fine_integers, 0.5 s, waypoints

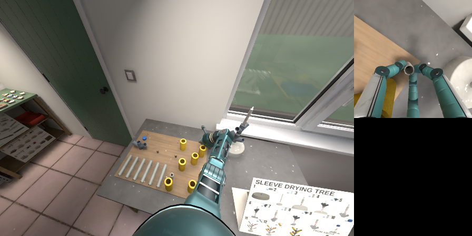R 645 -132 56, 38 -1 -93, -2 -100 0, 14, tips 0 -27 158, 8 4 152, -8 5 153. Base. Head 8 43. Camera 112 12 792, 72 10 -68, 14 -99 0
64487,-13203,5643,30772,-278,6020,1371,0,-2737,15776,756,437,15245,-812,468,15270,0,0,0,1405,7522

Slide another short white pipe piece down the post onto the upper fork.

64680,-13338,7225,30769,-412,5867,0,0,-1510,15410,-125,-81,14667,162,-45,14719,1,0,-1,1419,7526
